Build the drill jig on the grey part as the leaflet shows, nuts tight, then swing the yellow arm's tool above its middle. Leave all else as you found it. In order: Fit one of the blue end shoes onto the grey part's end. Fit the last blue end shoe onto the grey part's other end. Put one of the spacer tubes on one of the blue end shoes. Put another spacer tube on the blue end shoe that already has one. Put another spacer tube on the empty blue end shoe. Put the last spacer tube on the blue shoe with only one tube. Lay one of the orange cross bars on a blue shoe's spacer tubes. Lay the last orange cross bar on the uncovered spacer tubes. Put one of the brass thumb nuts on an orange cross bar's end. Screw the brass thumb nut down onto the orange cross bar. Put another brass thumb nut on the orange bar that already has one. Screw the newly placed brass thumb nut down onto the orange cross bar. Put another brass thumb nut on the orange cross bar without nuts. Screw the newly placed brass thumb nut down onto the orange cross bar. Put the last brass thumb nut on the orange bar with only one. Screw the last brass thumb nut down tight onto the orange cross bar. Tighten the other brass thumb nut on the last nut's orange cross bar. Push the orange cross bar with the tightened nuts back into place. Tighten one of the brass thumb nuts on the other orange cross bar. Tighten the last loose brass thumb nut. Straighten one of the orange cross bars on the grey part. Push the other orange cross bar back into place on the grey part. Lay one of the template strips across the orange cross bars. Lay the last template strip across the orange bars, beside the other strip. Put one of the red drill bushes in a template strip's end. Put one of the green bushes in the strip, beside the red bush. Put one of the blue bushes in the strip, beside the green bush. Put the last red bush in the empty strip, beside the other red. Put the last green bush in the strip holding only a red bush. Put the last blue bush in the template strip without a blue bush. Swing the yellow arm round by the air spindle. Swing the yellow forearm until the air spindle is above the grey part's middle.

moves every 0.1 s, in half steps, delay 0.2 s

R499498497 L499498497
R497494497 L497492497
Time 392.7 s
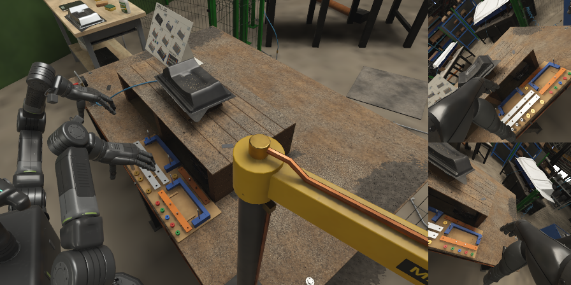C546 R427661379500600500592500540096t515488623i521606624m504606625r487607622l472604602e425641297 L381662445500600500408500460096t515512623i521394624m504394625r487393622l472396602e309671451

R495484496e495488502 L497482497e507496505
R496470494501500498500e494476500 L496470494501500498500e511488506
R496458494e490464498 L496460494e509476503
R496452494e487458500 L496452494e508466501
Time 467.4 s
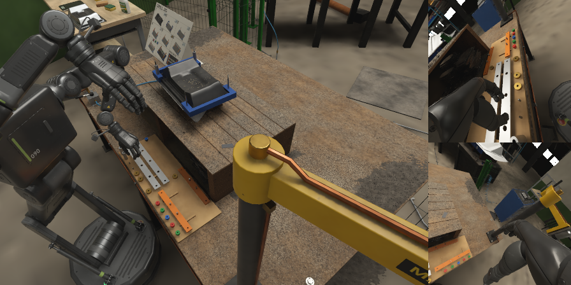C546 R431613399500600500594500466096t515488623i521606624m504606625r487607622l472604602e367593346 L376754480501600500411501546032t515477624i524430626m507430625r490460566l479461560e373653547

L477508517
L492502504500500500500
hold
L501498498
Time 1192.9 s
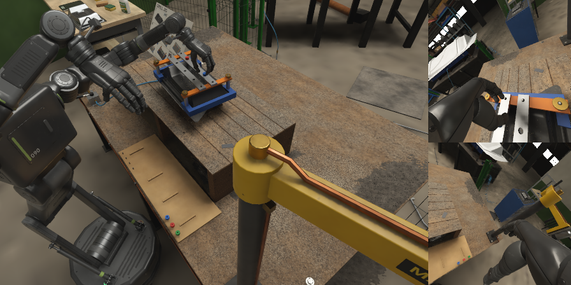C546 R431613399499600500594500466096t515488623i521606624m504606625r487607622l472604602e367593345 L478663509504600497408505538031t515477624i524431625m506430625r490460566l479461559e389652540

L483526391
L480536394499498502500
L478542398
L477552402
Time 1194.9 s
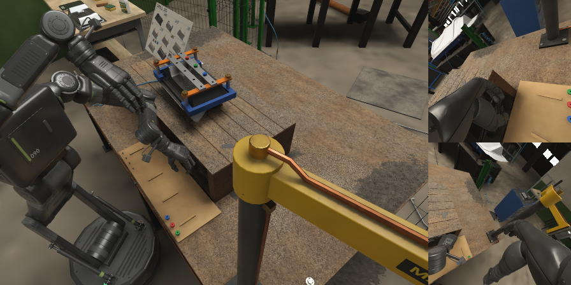C546 R431613399499600500594500466096t515488623i521606624m504606625r487607622l472604602e367593346 L453726419500600500401500510031t515477624i524431625m506430625r490460566l479461559e407693497

L468572420500488500500
L468572420500488500500
L469574422500488500500
L469578424500488500500
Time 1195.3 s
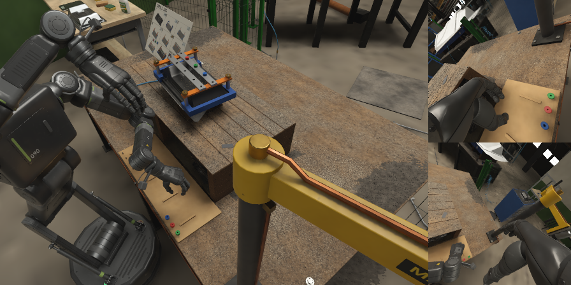C546 R431613399499600500594500466096t515488623i521606624m504606625r487607622l472604602e367593346 L447740403500600500400500501031t515477624i524431625m506430625r490460566l479461559e405702481

L472578427500490500500e476526423
L475572442500492500500e479518437
L483560460
L491538479499498497500
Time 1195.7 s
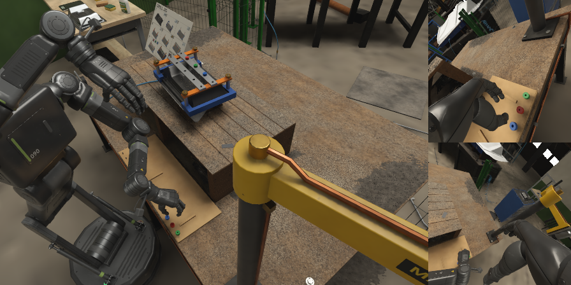C546 R431613399499600500594500466096t515488623i521606624m504606625r487607622l472604602e367593346 L441756389499600501400499494031t515477624i524431625m506430625r490460566l479461559e400707465

hold
hold
L497498501
hold
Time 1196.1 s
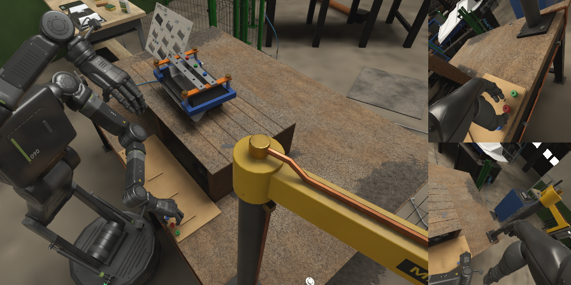C546 R431613399499600500594500466096t515488623i521606624m504606625r487607622l472604602e367593346 L440762386500600500400500493031t515477624i524431625m506430625r490460566l479461559e398709462

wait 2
L499506502
L499516502
L499524502
L499522502
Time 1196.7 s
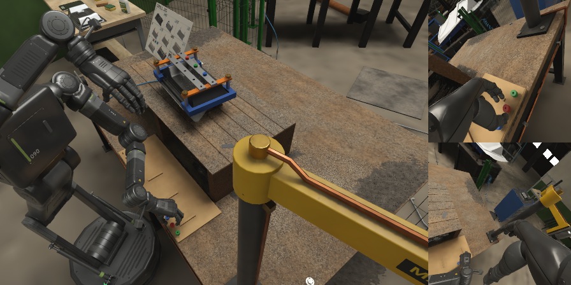C546 R431613399499600500594500466096t515488623i521606624m504606625r487607622l472604602e367593346 L440763386500600500400500493031t515477624i524431625m506430625r490460566l479461559e397709462

hold
L498504499
L498498499
hold
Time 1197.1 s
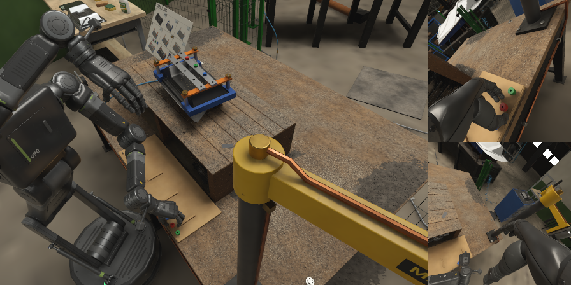C546 R431613399499600500594500466096t515488623i521606624m504606625r487607622l472604602e367593346 L440767387500600500400500493031t515477624i524431625m506430625r490460566l479461559e396710462

hold
hold
hold
L499498502
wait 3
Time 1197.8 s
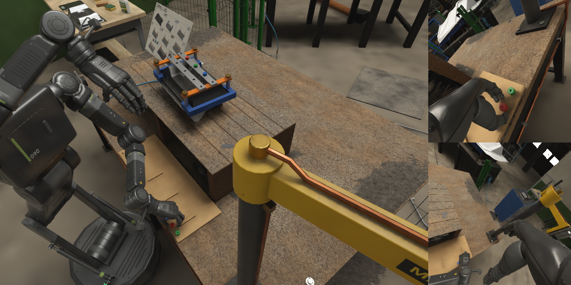C546 R431613399499600500594500466096t515488623i521606624m504606625r487607622l472604602e367593346 L440767387500600500400500493031t515477624i524431625m506430625r490460566l479461559e396710462

Lt500495500i500504500m500505500
hold
Lt500495500i500504500m500505500
Lt500495500i500504500m500505500
Lt500496500i500504500m500505500
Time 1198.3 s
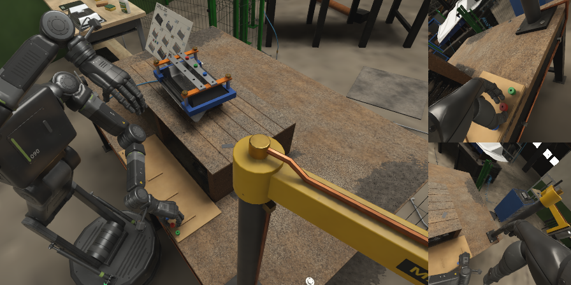C546 R431613399499600500594500466096t515488623i521606624m504606625r487607622l472604602e367593346 L440767387500600500400500493022t515472624i524435625m506435626r490460566l479461559e396710462

Lt500496500i500504500m500506500
Lt500496500i500505500m500506500
Lt500500499i500505500m500506500
Lt500496499i499501500m500502499
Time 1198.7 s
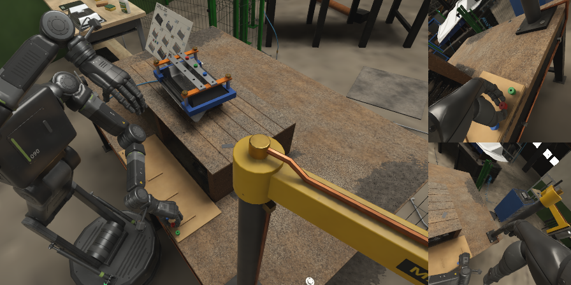C546 R431613399499600500594500466096t515488623i521606624m504606625r487607622l472604602e367593346 L440767387500600500400500493013t515468625i524439625m506441626r490460566l479461559e396710462

Lt501489497i499502499m500503498r500500498l500500499
Lt502483495i499504498m500504497r500500497l500500497
Lt502484494i499507497m500506496r500500497
Lt501485495i498509497m500508496r500500497l501500497
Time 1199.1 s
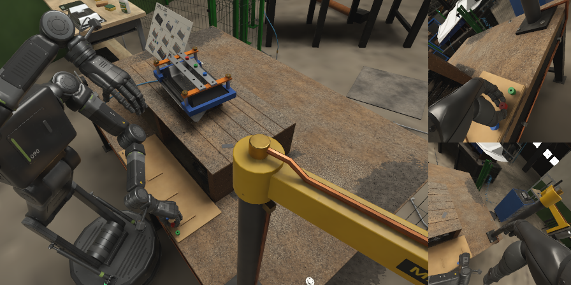C546 R431613399499600500594500466096t515488623i521606624m504606625r487607622l472604602e367593346 L440767387500600500400500493010t515466624i524439626m506442626r490460564l479461558e396710462

Lr500500497
Lm499508497r500500497l501499498
Lr500500497l500500498
hold
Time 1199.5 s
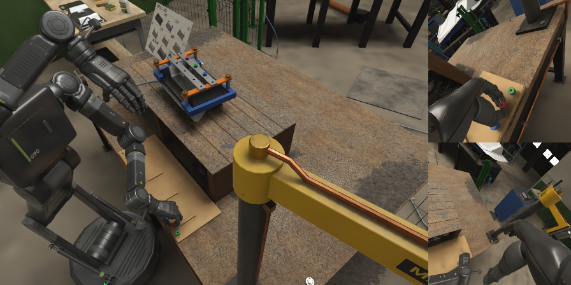C546 R431613399499600500594500466096t515488623i521606624m504606625r487607622l472604602e367593346 L440767387500600500400500493010t515466624i524440625m506443625r490460560l479460555e396710462

Lr500499497l500500498
L498492499
L498484499
L498476499r499499499l500499499
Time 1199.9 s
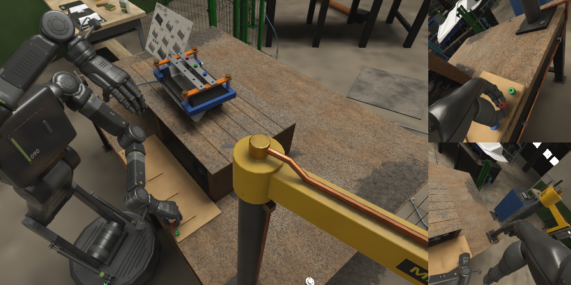C546 R431613399499600500594500466096t515488623i521606624m504606625r487607622l472604602e367593346 L440766387500600500400500493010t515466624i524440625m506443625r491459557l479460552e396710462

L499470504
L499458515499506502500
L497446531501514503500r500498499l500499499e521484546
L495430554500524500500e528476579
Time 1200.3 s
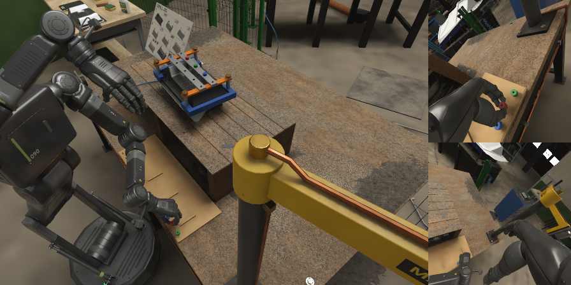C546 R431613399499600500594500466096t515488623i521606624m504606625r487607622l472604602e367593346 L440761388500600500400500494010t515466624i524440625m506443625r490458556l478459551e398709464

L494422573500532500500
L495420588500538500500
L495422588500538500500
L495422592502538501500
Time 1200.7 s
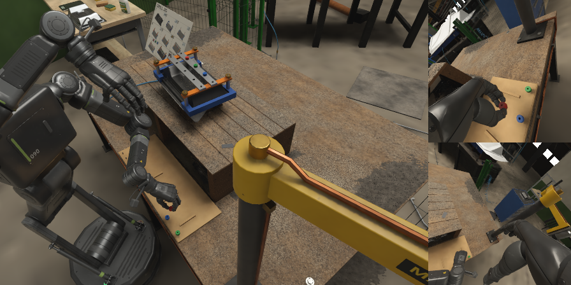C546 R431613399499600500594500466096t515488623i521606624m504606625r487607622l472604602e367593346 L440746401500600500401500515009t515466624i524440625m506443625r490457556l478458551e403703483

L494422590501538503500
L494424592499536502500e496424620
L492424591500534500500
L494424592500532500500
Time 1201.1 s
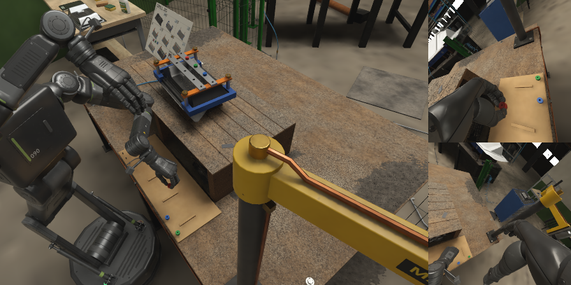C546 R432613399499600500594500466096t515488623i521606624m504606625r487607622l472604602e367593346 L439731420500600500408500540009t515466624i524440625m506443625r490457556l478458551e403691507

L492426591499530502500
L494426592499526502500
L494424592500524500500
L494422590500520500500
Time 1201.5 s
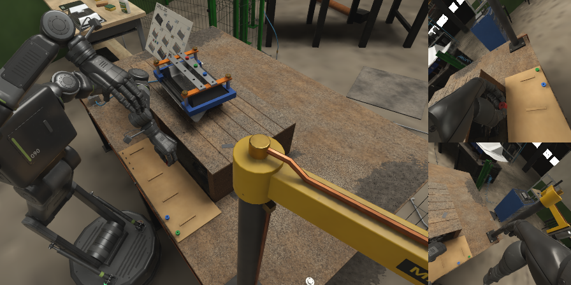C546 R431613399499600500594500466096t515488623i521606624m504606625r487607622l472604602e367593346 L438716439500600500418500558009t515466624i524440625m506443625r490457556l478458551e397673529

L492422589499516502500
L492422589499512502500
L492424591500508500500
L494424590500504500500
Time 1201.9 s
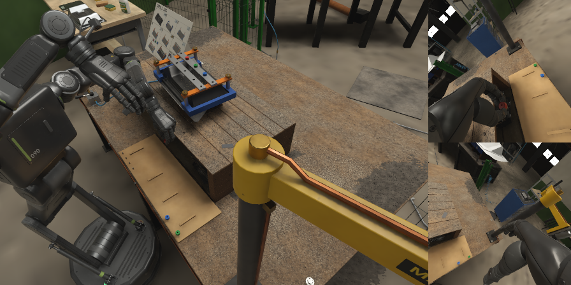C546 R431613399499600500594500466096t515488623i521606624m504606625r487607622l472604602e367593345 L437701457500600500426500567009t515466624i524440625m506443625r490457556l478458551e383652543

L496424590t500485495m500507497
L498426591
L498430591501498503500e420446513
L502436597e431462506
